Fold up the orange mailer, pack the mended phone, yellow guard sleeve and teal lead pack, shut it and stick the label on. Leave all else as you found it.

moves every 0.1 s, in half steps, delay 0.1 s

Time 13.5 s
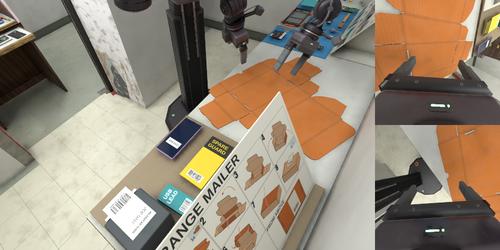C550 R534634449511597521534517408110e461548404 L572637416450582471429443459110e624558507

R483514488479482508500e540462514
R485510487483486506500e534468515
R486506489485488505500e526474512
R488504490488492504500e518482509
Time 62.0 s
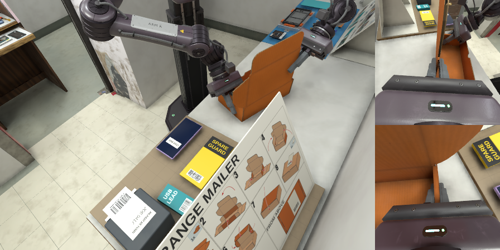C550 R527652386534576445415500447009e431568407 L568624403430557457448500586007e624561507

L498500501
L499500503499500498512
L508496512
R499506503500498500517 L521492525500500500504
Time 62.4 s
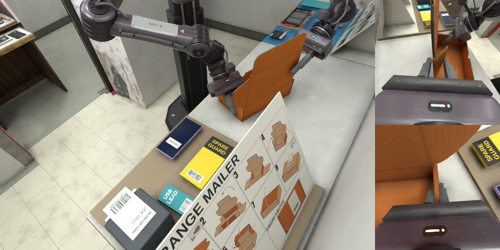C550 R527652386534576445415500448009e431568407 L568624403430557457448500585036e624561507

L544488545
L561486561502498499492
L564490567508496498500
L557498566518492496500
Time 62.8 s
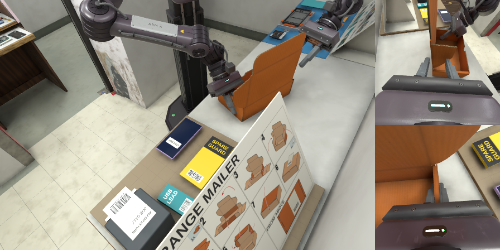C550 R527652386534576445415500447009e431568407 L578622412431558457447500585040e626558517

L551512568535484489500
R496502502500498500500 L545522574547478486500
R490478512505492502500e487482497 L537522566545480487500
R482448522510484502504e469464500 L526516552537484489500
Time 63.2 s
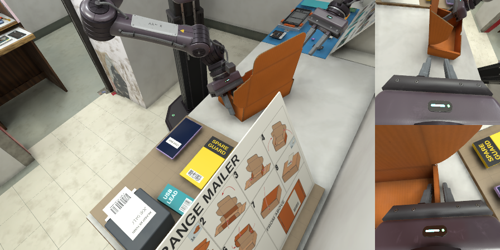C550 R527652386534577446415500447026e431568407 L590625428440571464437485576033e626554527

R470422526513470505500e447446506 L512508530522490494500
R456418528517458512511
R441444516512446521500
R428478500504438527511
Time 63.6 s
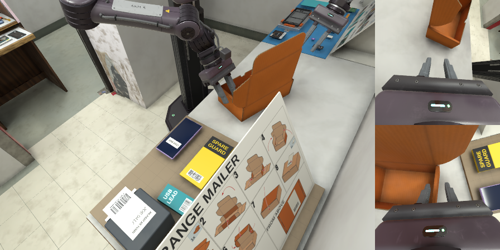C550 R519636392540585465433502426041e416555410 L594627435446579473430475567033e626553527

R424494491501434529500
R421496490500434527511 L498500501
R421496490498434528500
R421498490499432530511e491474504
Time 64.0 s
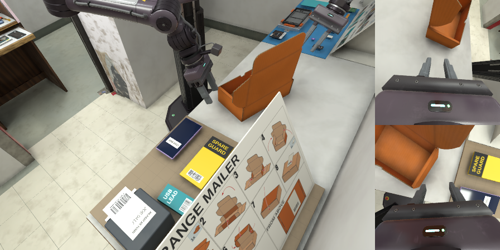C550 R504634390535592483471493404063e409551414 L594627435446579473430475567033e626553527

R422498491499432530500e506472499
R424496491499434530512 Le503496492
R424496491499434530500
R427496491498436528506
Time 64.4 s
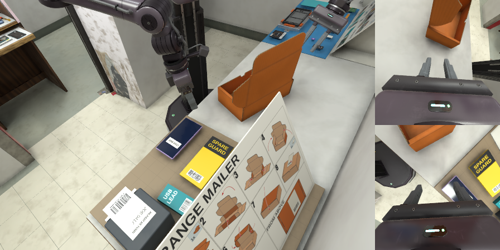C550 R487634388519598497524492403085e407545415 L594627435446579473430475567033e626553527

R435500494498446523500
R451498495498458519500e515476495
R472498498499476512500
hold
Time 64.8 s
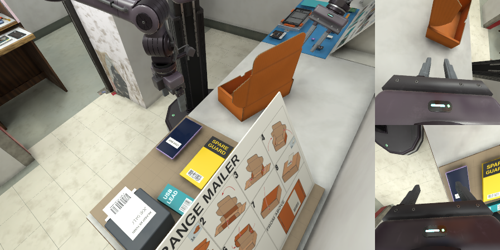C550 R473633386502600500562499422091e408540415 L594627435446579473430475567033e626552527

hold
hold
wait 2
R498500501
R496500500
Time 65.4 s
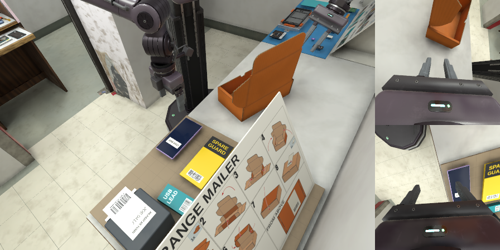C550 R472633386500600500565500424091e409540414 L594627435446579473430475567033e626553527

hold
hold
hold
B501496504
B506485514
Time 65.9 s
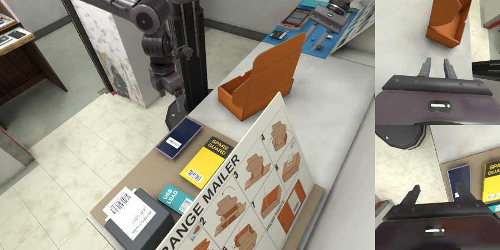C550 R472633386500600500565500424091e409540415 L594627435446579473430475567033e626553527

B512470528
B517459539
B519453544
B519455541
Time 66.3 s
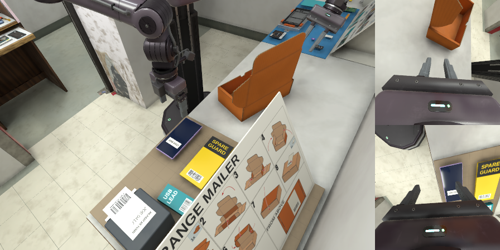C550 R474633376500600500571500429091e408540400 L592627435448579469425475562033e616553528

B515464534
B509478522
hold
hold
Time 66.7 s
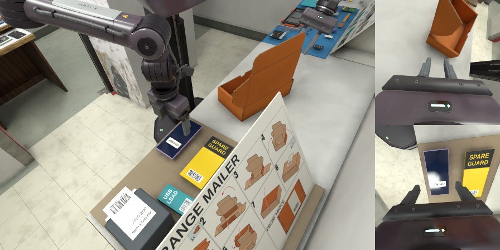C550 R475634360500600501578500437091e409540379 L586627431452580464419475554033e602553529

hold
hold
hold
hold
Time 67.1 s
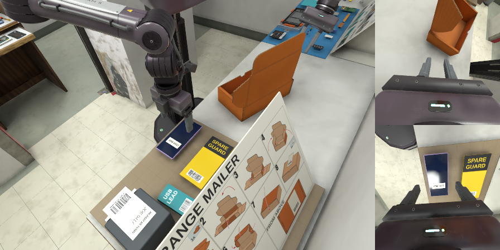C550 R477633363500600500578500437091e409540379 L588627433451579463419475554033e602553529

hold
hold
hold
hold
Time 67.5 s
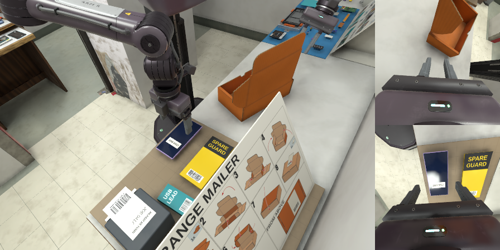C550 R476633362500600500578500437091e409540379 L587627432451579464419475554033e602553529

R499522503
R501546502
R498558501
R498558501
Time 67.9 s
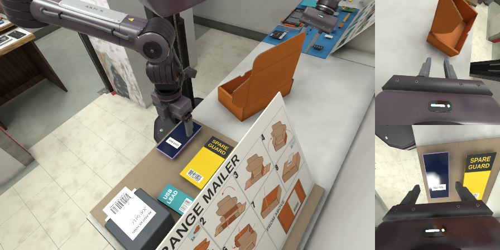C550 R477638362500600500577500437091e410542378 L587627432451579463419475554033e602553529

R498546501
R499532503
R498518501
R498510501
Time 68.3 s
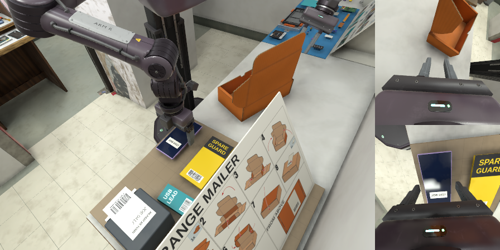C550 R477649362500600500578500437091e413546377 L587627432451579464419475554033e602553529

hold
hold
R499498503500500500497
hold
hold
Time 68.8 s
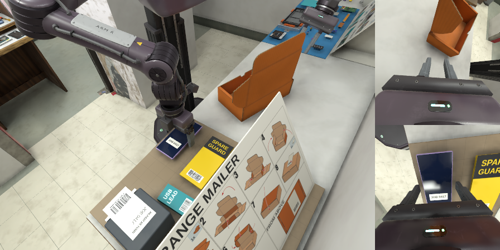C550 R477650362500600500578500437091e413547377 L587627432451579464419475554033e602553529

R498500501
R498500501500500500497
hold
R498498501500500500497
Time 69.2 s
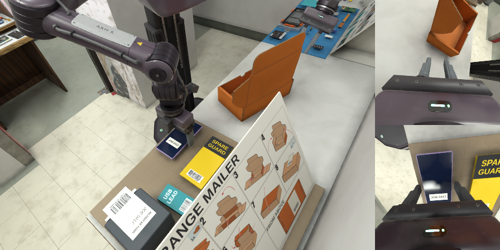C550 R477651362500600500578500437085e413547377 L587627432451579464419475554033e602553529

hold
R498498501500500500497
hold
R498500501499500498497
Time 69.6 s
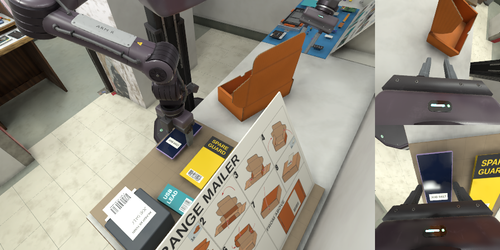C550 R477650362500600500578500437079e413547377 L587627432451579464419475554033e602553529

hold
R497498504500500500497
R499498503
R498498501500500500497
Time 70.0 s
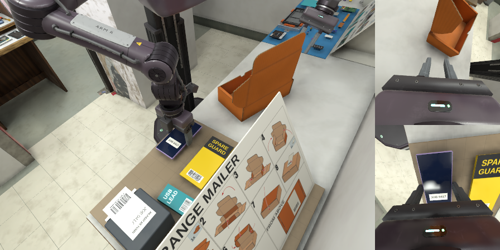C550 R477650362500600500578500437074e413547377 L587627432451579464419475554033e602553529

hold
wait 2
R499478503500500500497
R502454504e496478502
R507428510500506500500e499468503
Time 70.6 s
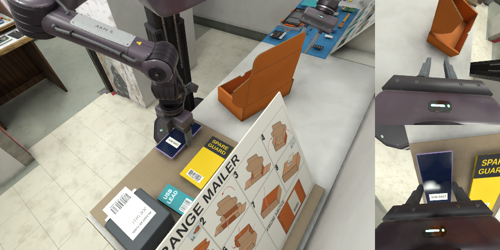C550 R477649362500600500578500437074e412546377 L587627432451579464419475554033e602553529

R516414523500516500500
R540438549500530500500
R562472572500542500500e556482486
R576492577500536500500e581476484
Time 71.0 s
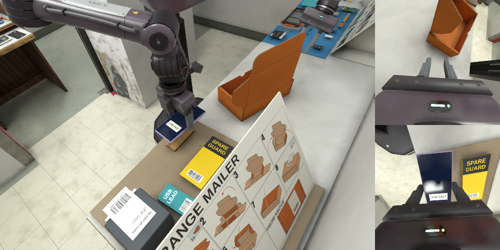C550 R482634368500600500569500427074e413540377 L587627432451579464419475554033e602552529

R583496569500524500500e591484486
R586500562500512500500
R591500558
R593498557e611486508
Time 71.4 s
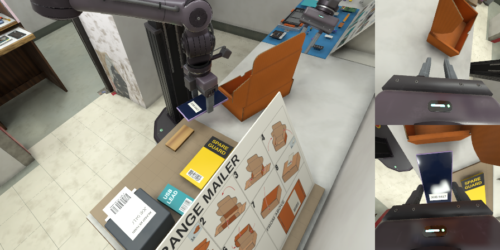C550 R500633383500600499553500415074e432537374 L588627432451579464419475554033e602553529

R591498558e608484516
R592498555e603494523
R590500556
R589498554
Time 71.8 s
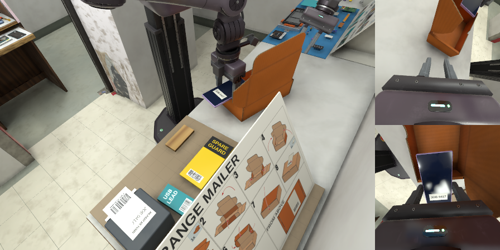C550 R521634395500600500553500415074e456535377 L587627432451579464419475554033e602553529

R586498553
R574498546
R555498535
R529496519
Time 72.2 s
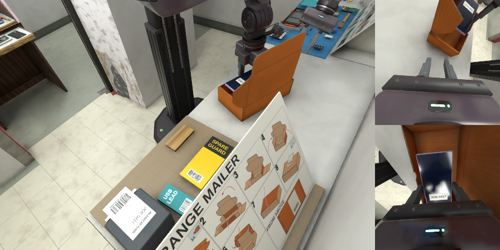C550 R541634407499600500553500415074e475538386 L588627432451579463419475554033e602553529

hold
hold
hold
hold
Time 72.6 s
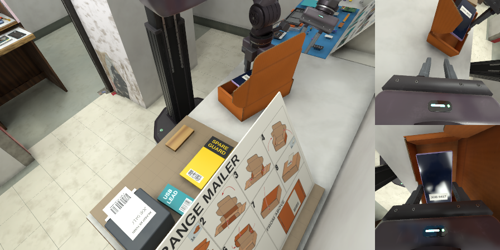C550 R545634409500600500553500415074e479539388 L587627432451579464419475554033e602553529

R498498501500502500500
R498506501
R497518499e506504504
R497536499
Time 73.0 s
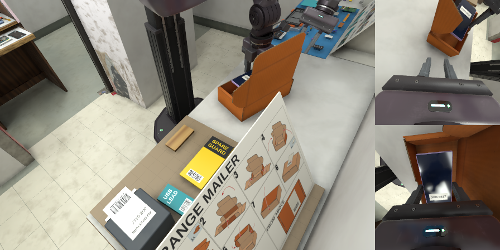C550 R545634409500600500552500415074e479539388 L587627432451579463419475554033e602553529

R497552499
R496562502
R496564502
R497554499
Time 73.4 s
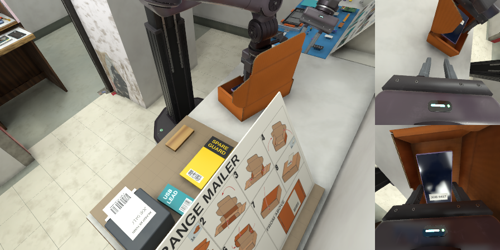C550 R545646409500600500552500415074e481545389 L587627432451579464419475554033e602553529

R497536499
R496520502
R496510502
R496504502500500500506
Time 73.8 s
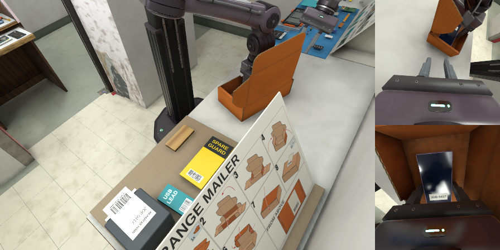C550 R545655409500600500552500415074e482551390 L587627432451579464419475554033e602553529

hold
hold
hold
hold
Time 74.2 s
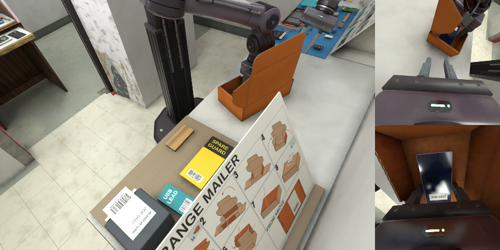C550 R545655409500600500552500415074e482551390 L587627432451579463419475554033e602553529

hold
R498498501
hold
hold
hold
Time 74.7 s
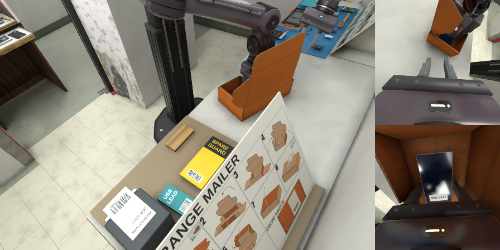C550 R545656409500600500552500415080e483551390 L587627432451579463419475554033e602553529

hold
R496498500
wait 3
R497468499
R496434500e493458495
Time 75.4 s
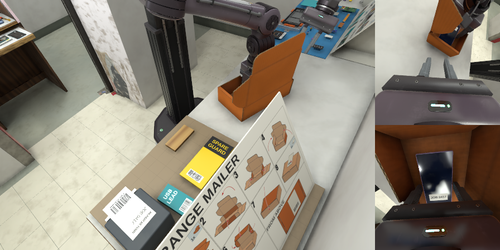C550 R545656409500600500552500415080e482551390 L587627432451579463419475554033e602553529

R496408500
R488398495500500500503
R455426476
R420462455500500500504
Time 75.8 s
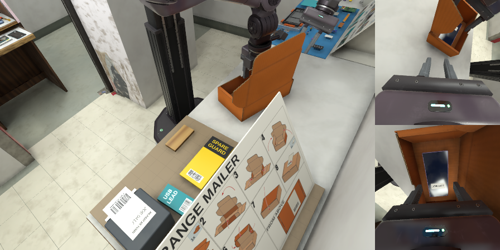C550 R544637408500600500552500415080e478540388 L587627432451579463419475554033e602552529

R401488444e410480457
R396498442500500500506
R397500444
R399500445
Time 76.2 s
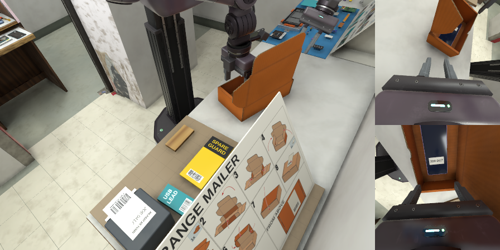C550 R524633397500600499552499415086e458535378 L587627432451579464419475554033e602553529

R400500442
R402500437500498500505e402492495
R419500422500492500500
R443500408501486502503
